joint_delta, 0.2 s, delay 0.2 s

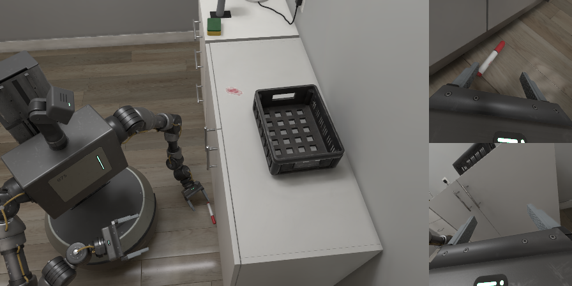R joints 43 25 -36 137 -47 -28 -85, 442 25 655, 37 93 -7, 89 -38 -25, 110. L joints -17 43 -50 74 31 0 -129, 298 424 59, 76 -6 -64, -8 -100 0, 90. Torso joints 257. Camera 908 -78 1793, -41 40 -82, 70 72 1

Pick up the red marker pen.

R499500500500500500499500 L562456493351458585520500
